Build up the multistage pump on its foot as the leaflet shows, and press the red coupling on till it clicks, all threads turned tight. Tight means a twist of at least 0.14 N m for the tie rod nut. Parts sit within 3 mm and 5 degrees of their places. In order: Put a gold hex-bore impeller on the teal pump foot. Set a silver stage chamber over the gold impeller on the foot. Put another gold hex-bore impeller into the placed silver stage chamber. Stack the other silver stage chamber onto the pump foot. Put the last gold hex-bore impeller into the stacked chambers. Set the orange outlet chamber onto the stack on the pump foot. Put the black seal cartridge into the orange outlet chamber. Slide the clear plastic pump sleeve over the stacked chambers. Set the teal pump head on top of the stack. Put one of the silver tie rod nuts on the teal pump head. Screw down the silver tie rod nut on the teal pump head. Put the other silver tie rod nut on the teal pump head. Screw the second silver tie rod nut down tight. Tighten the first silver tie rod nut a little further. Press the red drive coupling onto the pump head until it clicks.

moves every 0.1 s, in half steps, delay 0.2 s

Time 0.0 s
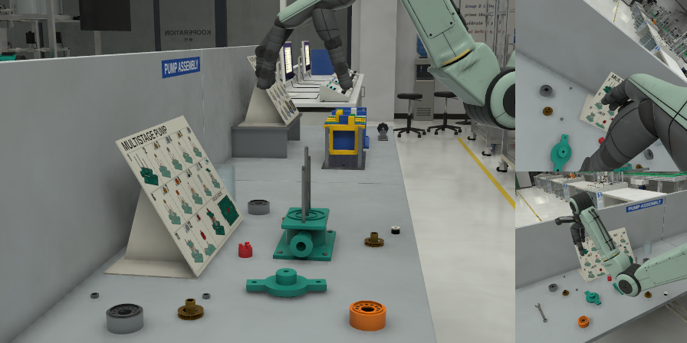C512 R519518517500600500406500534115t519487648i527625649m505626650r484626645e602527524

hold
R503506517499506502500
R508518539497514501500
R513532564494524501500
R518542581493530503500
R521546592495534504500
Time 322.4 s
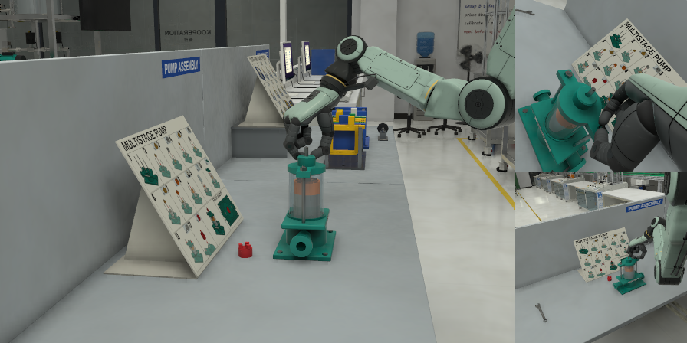C512 R528568608500600500406500466000t521542629i524568631m508554577r487551567e612533563

Rt504514493i503487493
Rt504517491i503485491
Rt505521488i504481488
R501502498t504522488i502481487
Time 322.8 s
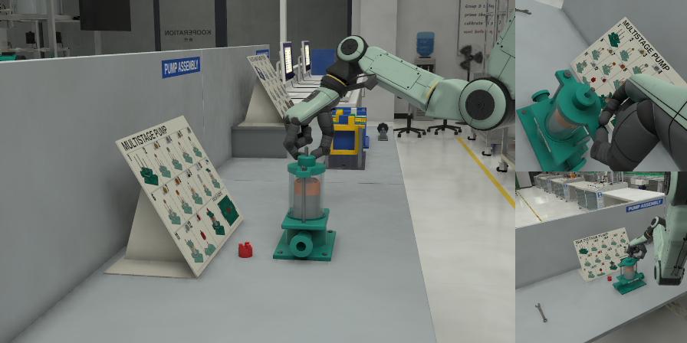C512 R527568608500600500405500468000t522542629i527568631m508554576r487552567e612533563

Rt504523487i501480486
Ri504479486m500500501r500499501
Rt507524485i505478485
hold
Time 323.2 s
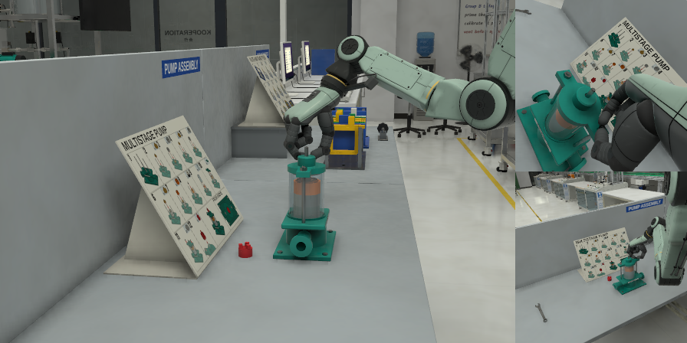C512 R528568608500600500405500468000t520542629i525568632m508554576r487552568e612533563

Rt507525485
Rt507525484i505477484
Rt507526484
Ri505476483r500501499
Rt507527483m500500499
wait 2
R499502502502506501500
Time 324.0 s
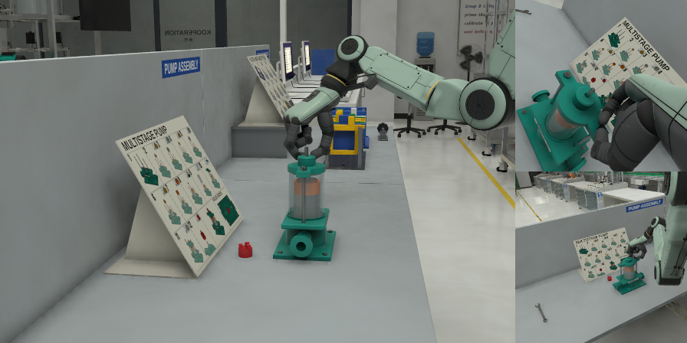C512 R528568608500600499405500468000t521542629i525568632m508554576r487552567e612533563

R499502502502514501500
R499502502500520500500
R501502503500522500500
R501502503501522498500
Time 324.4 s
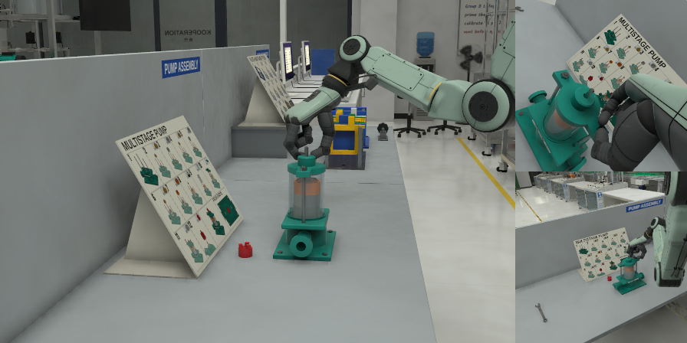C512 R528568608500600500403500474000t520542629i525568632m508554576r487552567e613534562

R501502503501522498500
R501502503500520500500
R501502503500514500500
R501502503500510500500
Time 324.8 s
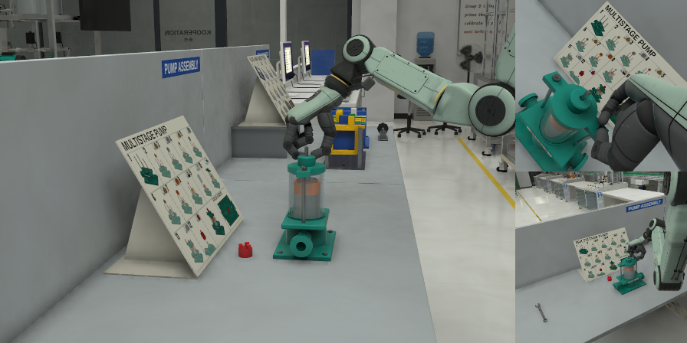C512 R528568608500600500400500491000t520542629i525568632m508554576r487552567e616535558

R499500502500498500500
hold
hold
R500500500500500500500
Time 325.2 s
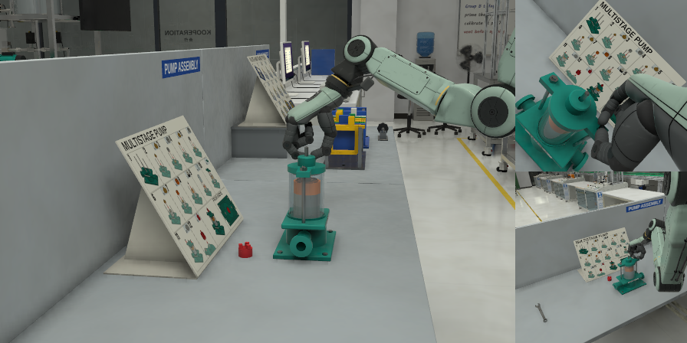C512 R528568608500600500400500492000t520542629i525568632m508554576r487552567e616536558

hold
Rt505516491i502485491
Rt500502499i500498499
R500500500t499499500i499501500
hold
Rt499498500i499502500
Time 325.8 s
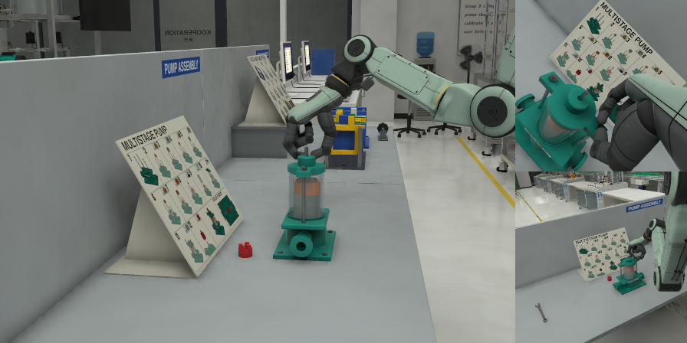C512 R528568608500600500400500492000t521542629i527568632m508554576r487552567e616536558

Rt500498500
Rt500495500i499504500
Rt501497500i499504499m500499505r500498504
Rt501499500m500499507r500499506
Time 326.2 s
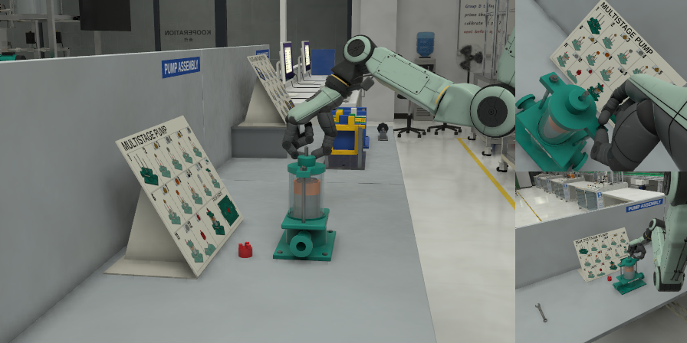C512 R528568608500600500400500492002t520541629i525570632m508554576r487552567e616536558

Rm500500507r500499506
Rt501501500m500500507r500499506
Rm500499506r500498505
Ri500499500r500498505
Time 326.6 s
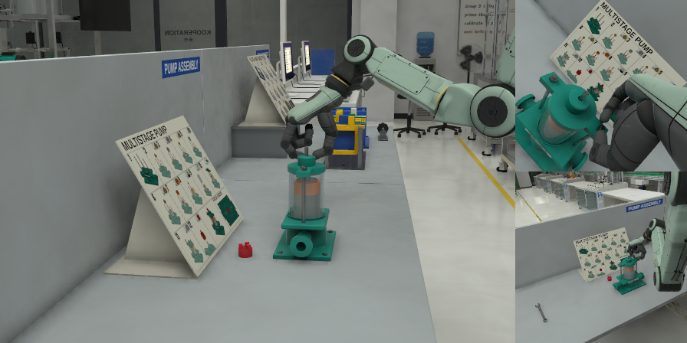C512 R528568608500600500400500492006t521538629i524574631m508553582r487551573e616535558

Rm500500502r500499503
Rm500500502
R500500500500496500500t501499500i500501500
R500502500500488500500
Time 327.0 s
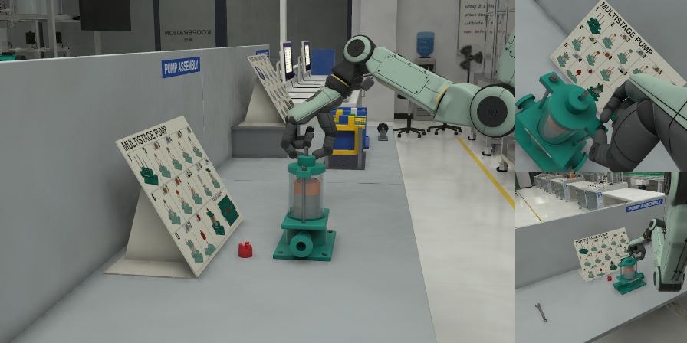C512 R528568608500600500400500492005t522539629i524573631m508552588r487548579e616535558

R500502500500482500500
R502500501500478500500
R502500501500478500500
R500500500500484500500
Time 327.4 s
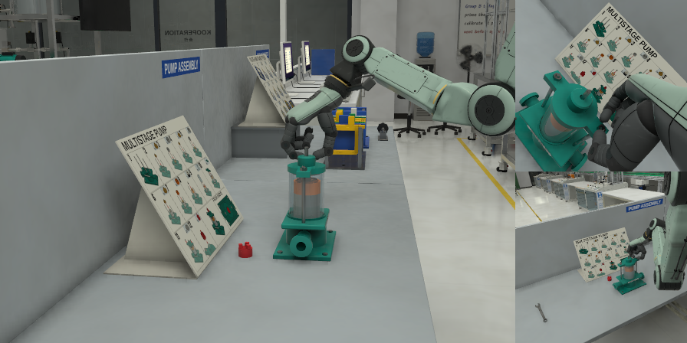C512 R528568608500600500402500482006t523538629i524574631m508552590r487548580e614534560

R501502498498490499500
hold
hold
Ri499501499
